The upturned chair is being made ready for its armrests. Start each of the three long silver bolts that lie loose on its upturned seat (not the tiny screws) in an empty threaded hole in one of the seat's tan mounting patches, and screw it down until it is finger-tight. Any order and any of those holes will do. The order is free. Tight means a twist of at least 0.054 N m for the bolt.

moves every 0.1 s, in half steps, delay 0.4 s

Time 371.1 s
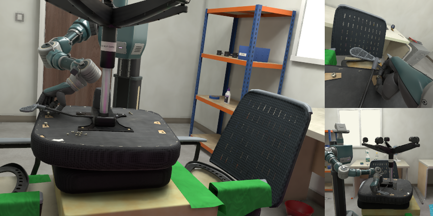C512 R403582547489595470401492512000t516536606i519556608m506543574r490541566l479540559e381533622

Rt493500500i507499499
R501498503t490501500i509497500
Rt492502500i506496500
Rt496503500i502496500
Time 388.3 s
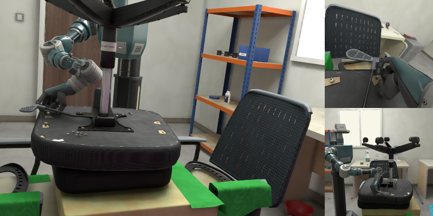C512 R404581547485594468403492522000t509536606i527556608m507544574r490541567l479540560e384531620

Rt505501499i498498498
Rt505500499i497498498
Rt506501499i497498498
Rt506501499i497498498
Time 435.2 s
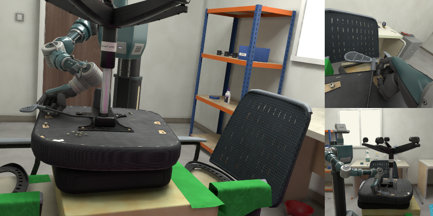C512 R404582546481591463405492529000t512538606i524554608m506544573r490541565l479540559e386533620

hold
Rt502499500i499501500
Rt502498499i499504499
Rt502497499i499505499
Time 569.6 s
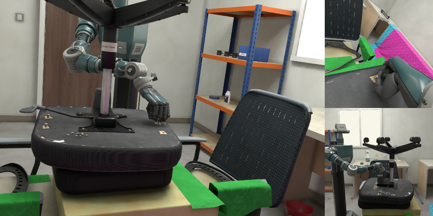C512 R505582563507600495583491445002t517533606i519554608m507545575r490541566l478540559e409535619

Rt491502500i507497500
Rt494503500i504496500
Rt499503499i500495499
Rt503505499i497494498
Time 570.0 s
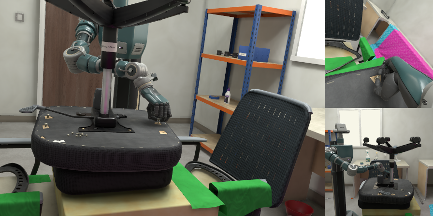C512 R505582563507600495583491445005t515531606i523557608m507545575r490541566l478540559e409536619

Rt504506499i496494498
Rt504504499
hold
Rt504502499i497497498
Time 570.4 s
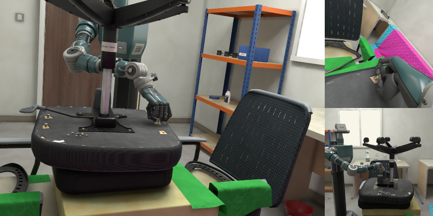C512 R505582563507600495583491445000t511535606i526552607m507545575r490541566l478540559e409536619

Rt504502499
Rt505502499i497497498
Rt505502499i498497498
Rt505502499i498497498
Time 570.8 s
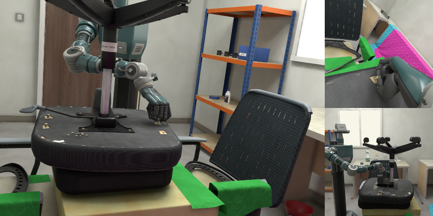C512 R505582563507600495583491445000t512536606i524552608m507545575r490541566l478540559e409535619

hold
hold
Rt502497500i499502500
Rt502496500i499506500
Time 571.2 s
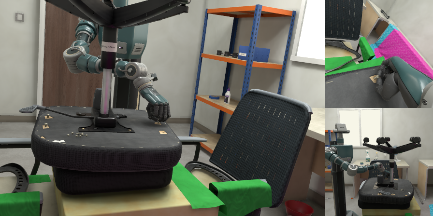C512 R505582563507600495583492444000t516535606i520552608m507545575r490541566l478540559e409535619

Rt502496500
Rt498498500i502503500
Rt494500500i506500500
Rt492501500i508498500
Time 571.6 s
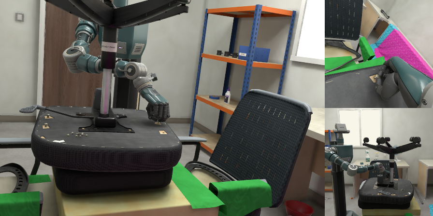C512 R505582563507600495583492444002t518533606i519554608m507545575r490541566l478540559e409535619

Rt493502500i505497500
Rt497503500i501496500
Rt501505500i498494499
Rt504506499i497493498
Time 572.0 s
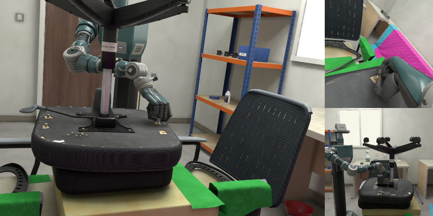C512 R505582563507600495583491445005t513531606i524557608m507545575r490541566l478540559e409536619

Rt505504499i497495498
hold
Ri497497498
Rt503502499
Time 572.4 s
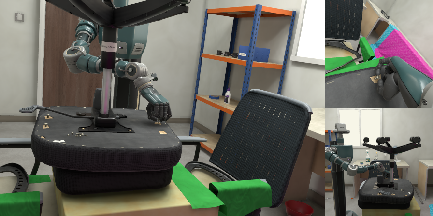C512 R506582563507600495583491445000t512536606i525551608m507545575r490541566l478540559e409535619

Rt504502499i497497498
Rt505502499
Ri497497498
Rt505502498
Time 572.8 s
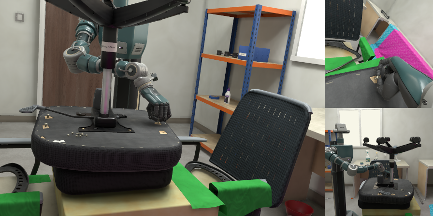C512 R505582563507600495583491445000t513536606i523552608m507545575r490541566l478540559e409535619

hold
Rt503498500i500501500
Rt502497500i500504500
Rt501496500i499505500
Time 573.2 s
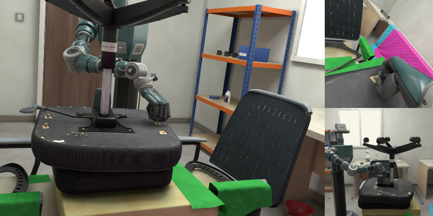C512 R505582563507600495583492444000t516535606i519552608m507545575r490541566l478540559e409535619

Rt499498500i501504500
R501500503t495499500i504502500
Rt492501500i507499500
Rt492502500i507497500
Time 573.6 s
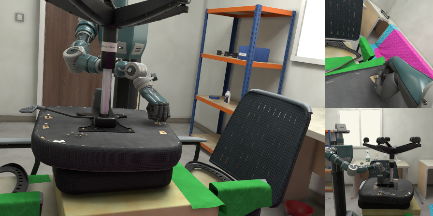C512 R505582563507600495583491445005t518531606i519556608m507545575r490541566l478540559e409536619

Rt496503500i504496500
Rt500504499i499495499
Rt503505499i496494498
Rt504506499i496494498
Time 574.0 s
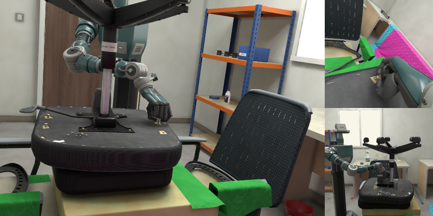C512 R505582563507600495583491445004t511532606i525556608m507545575r490541566l478540559e409536619

Rt504503499
Ri498497498
Rt504502499
Rt504502499i497497498
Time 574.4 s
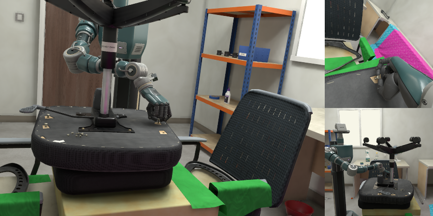C512 R506582563507600495583491445000t511536606i524551608m507545575r490541566l478540559e409536619

Rt505502499
Rt505502499i497497498
Rt505502499
Ri499497498
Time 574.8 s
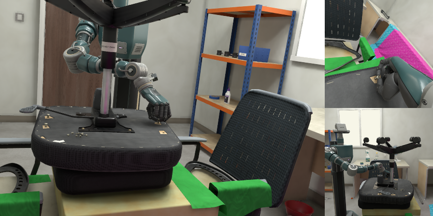C512 R505582563507600495583491445000t514535606i522552608m507545575r490541566l478540559e409536619

Rt504503498
Rt502498500i499503500
Rt502496500i499505500
Rt500496500i500505500
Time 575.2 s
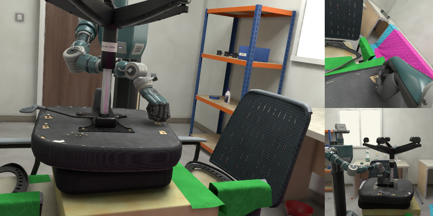C512 R505582563507600495583491445000t517535606i519552608m507545575r490541566l478540559e409536619

Rt497498500i503503500
Rt493500500i506500500
Rt492502500i508497500
Rt494503500i505497500
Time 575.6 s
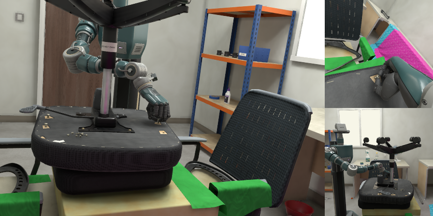C512 R505582563507600495583491445005t518531606i519557608m507545575r490541566l478540559e409536619

Rt498503499i501496499
Rt502505499i497494498
Rt504506499i496493498
Rt504504500
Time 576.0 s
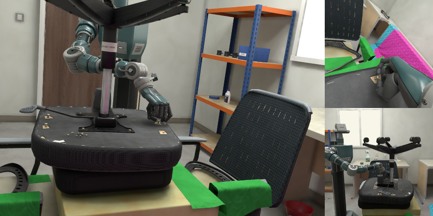C512 R505582563507600495583491445003t510532606i527555608m507545575r490541566l478540559e409536619

hold
Rt504502499i497497498
hold
Rt505502499i497497498
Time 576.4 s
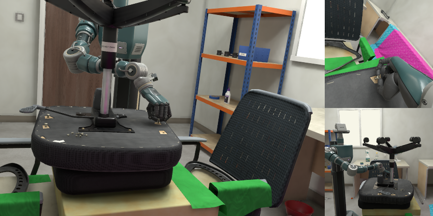C512 R506582563507600495583491445000t511536606i524551608m507545575r490541566l478540559e409536619

Rt505502498i498497498
Rt505502498i498497498
Rt505503498
hold
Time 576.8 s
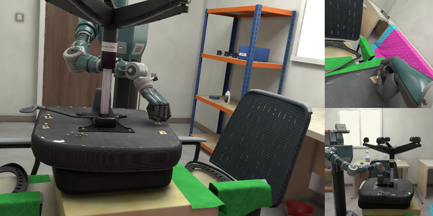C512 R505582563507600495583491445000t514535607i522552608m507545575r490541566l478540559e409535619

Rt502498500i499502500
Rt502497500i499505500
Rt501496500i499505500
Rt499498500i502503500
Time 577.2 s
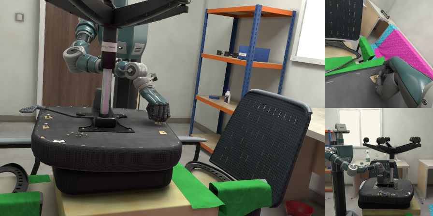C512 R505582563507600495583492445000t517535606i520552608m507545575r490541566l478540559e409536619

Rt495499500i505500500
Rt492501500i507498500
Rt492502500i506497500
Rt496503500i502497500
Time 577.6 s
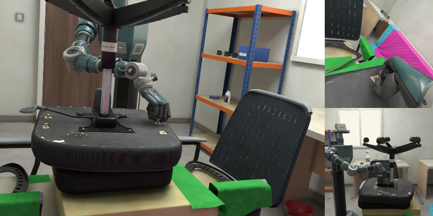C512 R505582563507600495583491445006t518531606i519557608m507545575r490541566l478540559e409536619

Rt501504500i499495499
Rt504506499i497493498
Rt505505499i497494498
hold
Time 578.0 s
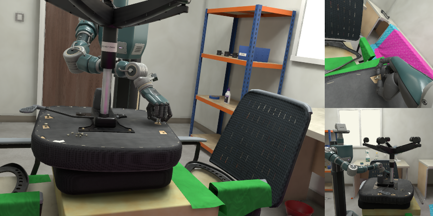C512 R505582563507600495583491445002t509533606i526554608m507545575r490541566l478540559e409536619

Rt503502499i497497498
Rt504502499
Ri496497498
Rt505502499
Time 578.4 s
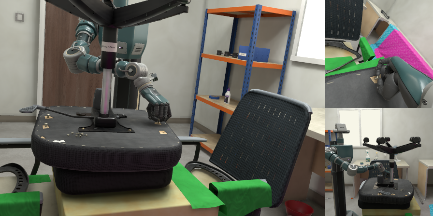C512 R505582563507600495583491445000t512536607i525551608m507545575r490541566l478540559e409536619

Rt505503498i497497498
Rt505503498
hold
Rt502499500i499501500
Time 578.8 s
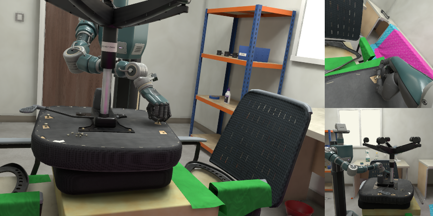C512 R505582563507600495583491445000t514535607i521552608m507545575r490541566l478540559e409536619

Rt502498500i499504500
Rt502496499i499505499
Rt500497499i500504499
Rt497499500i504502500
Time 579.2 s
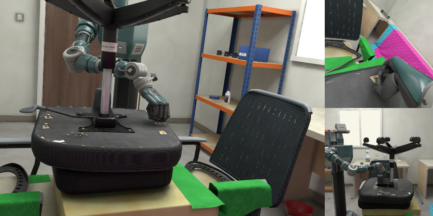C512 R505582563507600495583491445000t517534607i519553608m507545575r490541566l478540559e409536619

Rt493501500i507499500
Rt492502500i508497500
Rt494503500i504496500
Rt499503500i500495500
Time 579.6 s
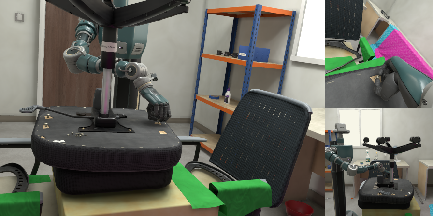C512 R505582563507600495583491445006t517530606i520558607m507545575r490541566l478540559e409536619

Rt503505499i497494499
Rt504506499i496494498
Rt504504499
hold
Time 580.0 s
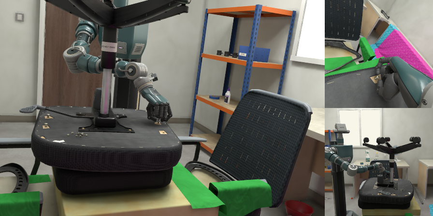C512 R505582563507600495583491445001t510533606i526554608m507545575r490541566l478540559e409536619

Rt504502499
Ri497497498
Rt505502499
Ri497497498
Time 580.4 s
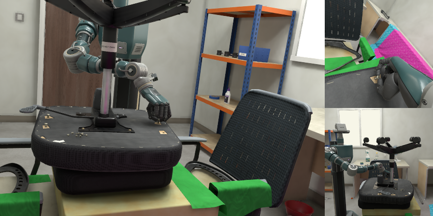C512 R505582563507600495583491445000t512536606i524552608m507545575r490541566l478540559e409536619

Rt505503498i498497498
Ri498497498
Rt504503498
Rt502498500i499502500
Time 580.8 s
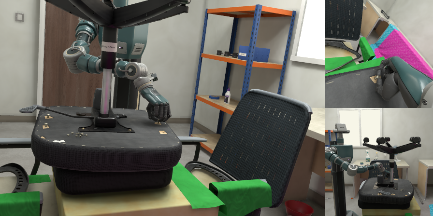C512 R505582563507600495583491445000t515535607i522552608m507545575r490541566l478540559e409536619

Rt502497500i499505500
Rt501496500
Rt498498500i502503500
Rt494500500i506500500
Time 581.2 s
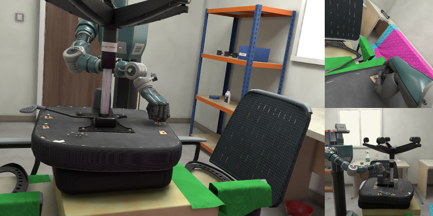C512 R505582563507600495583491445000t518534606i519553608m507545575r490541566l478540559e409536619

Rt492502500i508498500
Rt493502500i505497500
Rt497503499i502496499
Rt501504499i498495499
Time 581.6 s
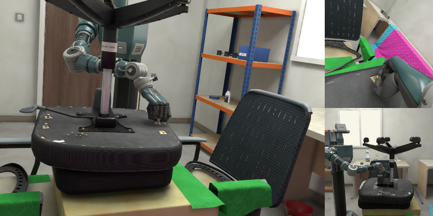C512 R505582563507600495583491445006t516531607i521557608m507545575r490541566l478540559e409536619

Rt504506499i497494498
Rt505504499i497495498
hold
Ri497497498
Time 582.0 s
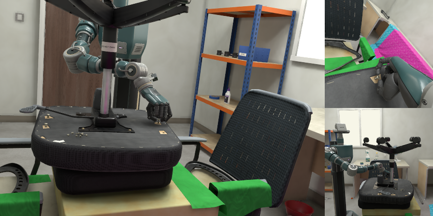C512 R505582563507600495583491445000t510534606i526553607m507545575r490541566l478540559e409536619

Rt504502499
Ri496497498
Rt505502499
hold
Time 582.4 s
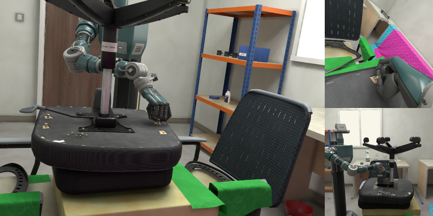C512 R505582563507600495583491445000t513536606i524552608m507545575r490541566l478540559e409536619

Rt505502498i499497498
hold
Rt502498500i499501500
Rt502497500i499504500
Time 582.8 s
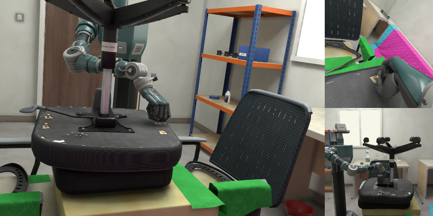C512 R505582563507600495583491445000t516535606i520552608m507545575r490541566l478540559e409536619

Rt501496500i499505500
Rt499498500i501504500
Rt495499500i504501500
Rt492501500i507499500
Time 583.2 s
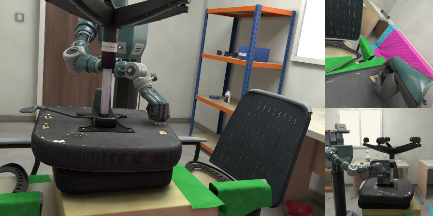C512 R505582563507600495583491445002t518533606i519554608m507545575r490541566l478540559e409536619

Rt492502500i507497500
Rt496503500i504496500
Rt500504499i499495499
Rt504505499i497494498
